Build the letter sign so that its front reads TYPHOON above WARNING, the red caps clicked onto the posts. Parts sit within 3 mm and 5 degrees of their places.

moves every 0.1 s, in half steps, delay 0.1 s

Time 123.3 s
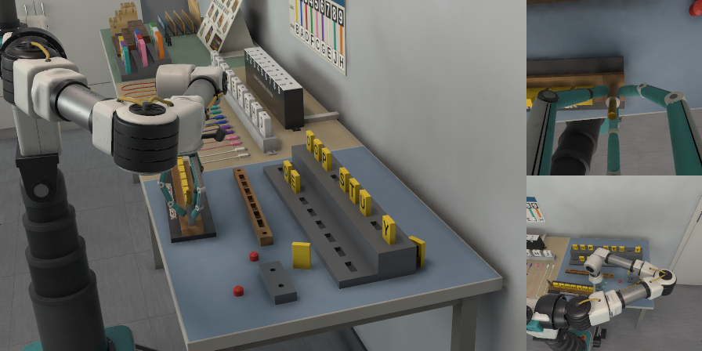C524 R451685616500600502462502408017t500484700i512507700m486506700e449605526

Rt500494499i506504499m494504499
R498494502t500489499i510506499m490506499
R498474502t500486500i514508500m488508500
R498448502t500489500i512507500m490507500
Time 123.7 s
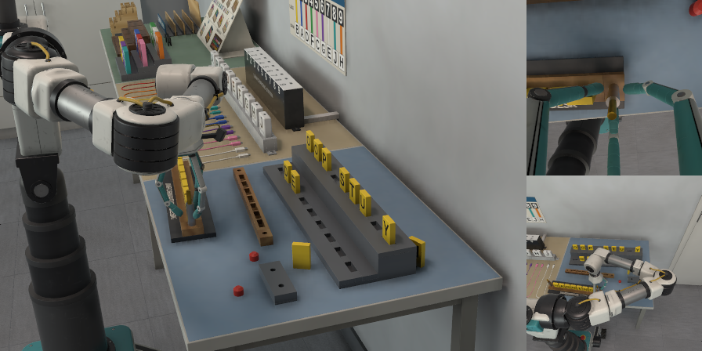C524 R451685616499600502462501408037t500474699i521512699m478512700e449605526

R498424502i507504500e493468493
R497412504e495462493
R505424511
R515450522500504502500
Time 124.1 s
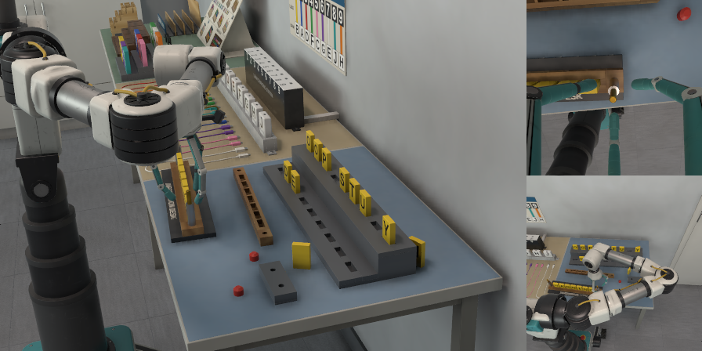C524 R452672616500600502462502408056t500465700i530517699m470517700e449600526

R533480539498520502500
R549506557498538500500
R563528575498560500500
R573542586498576500500
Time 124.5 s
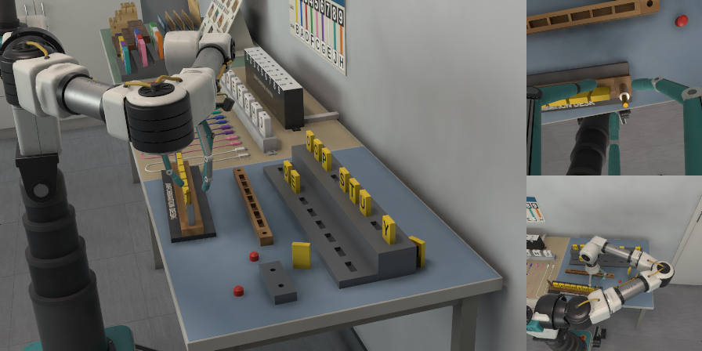C524 R457670622499600501450501413056t500465700i530517699m470517700e454599532

R579552593498588500500
R581558593498592500500
R577562589498590498500e548528581
R572564582500584498500
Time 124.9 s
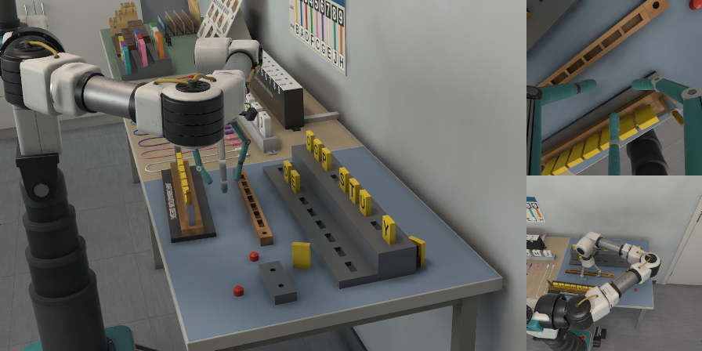C524 R471679637499600500415499447056t500465700i530517699m470517700e466604547

R558558566500564498500
R542550550500542498500
R524538531
R512526518
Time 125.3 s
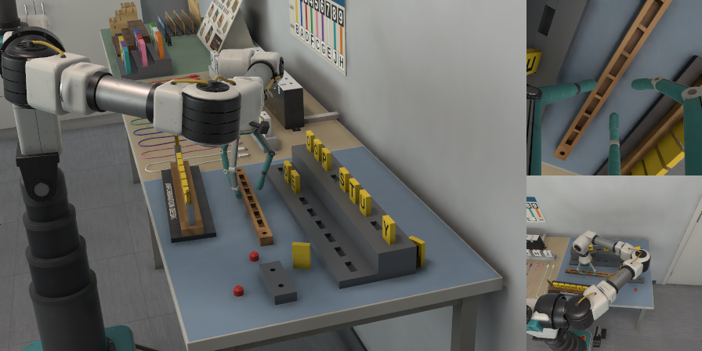C524 R481689647499600499402499480056t500465700i530517699m470517700e472609560

hold
R500506502
hold
hold
